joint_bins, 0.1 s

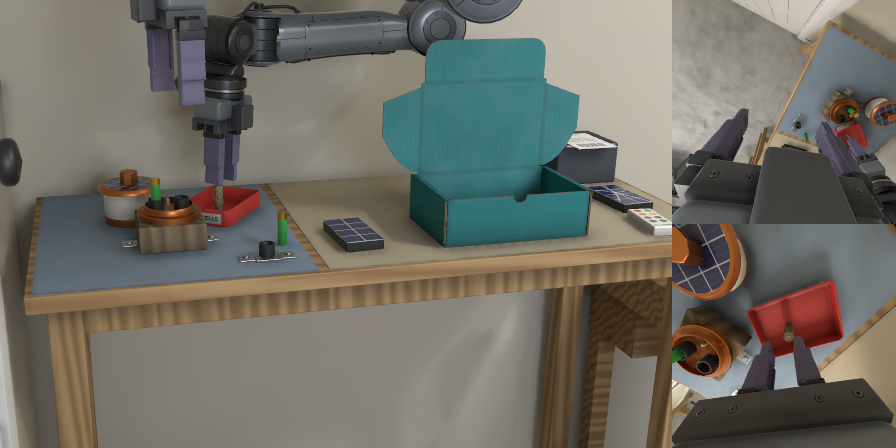R joints -1 -1 16 95 -44 -90 -96, 417 -289 74, 6 -1 -100, -82 -57 -5, 28. L joints 37 -16 -22 68 6 -108 21, 576 -11 265, 0 0 -100, 0 -100 0, 94. Torso joints 772. Base. Camera 928 1044 453, -45 -84 -31, -88 47 1

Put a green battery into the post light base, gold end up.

123 134 113 134 132 133 137 75 128 128 128 128 128 128 128 255 128 128 128 128
